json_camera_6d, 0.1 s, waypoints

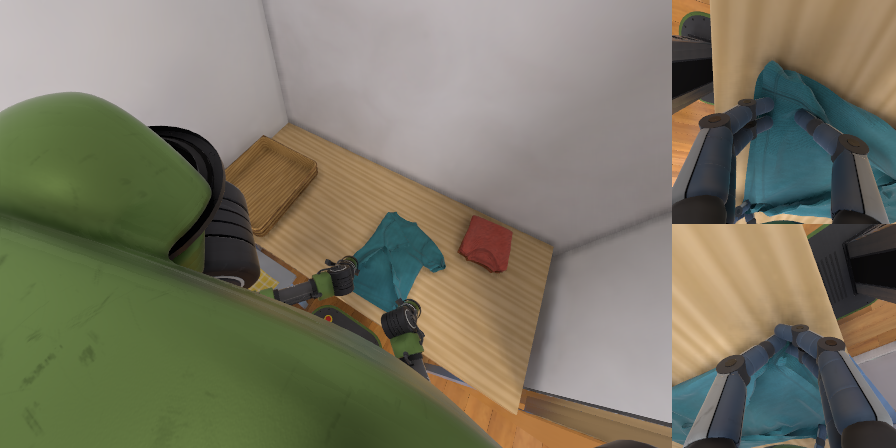R 228 337 842, -2 44 90, -84 48 -26, 0, tips 0 -5 145, 12 -1 144, -12 6 148. L 42 211 909, 0 45 89, 40 -82 42, 22, tips 0 20 145, 12 -19 147, -12 -19 146. Base. Camera 924, 0 -45 -89
{"right": {"position": [0.228, 0.337, 0.842], "rotation": [0.544, 0.756, -0.364, -0.839, 0.481, -0.255], "gripper": 0.000, "thumb": [0.000, -0.005, 0.145], "index": [0.012, -0.001, 0.144], "middle": [-0.012, 0.006, 0.148]}, "left": {"position": [0.042, 0.211, 0.909], "rotation": [-0.916, -0.356, 0.183, 0.400, -0.817, 0.416], "gripper": 0.022, "thumb": [0.000, 0.020, 0.145], "index": [0.012, -0.019, 0.147], "middle": [-0.012, -0.019, 0.146]}, "base": [0.000, 0.000, 0.000]}

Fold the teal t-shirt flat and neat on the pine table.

{"right": {"position": [0.226, 0.340, 0.840], "rotation": [0.603, 0.721, -0.341, -0.797, 0.533, -0.282], "gripper": 0.001, "thumb": [0.000, 0.018, 0.132], "index": [0.012, -0.013, 0.138], "middle": [-0.012, -0.016, 0.137]}, "left": {"position": [0.030, 0.205, 0.913], "rotation": [-0.916, -0.357, 0.182, 0.401, -0.817, 0.415], "gripper": 0.023, "thumb": [0.000, 0.020, 0.146], "index": [0.012, -0.019, 0.146], "middle": [-0.012, -0.020, 0.147]}, "base": [-0.001, 0.001, 0.000]}
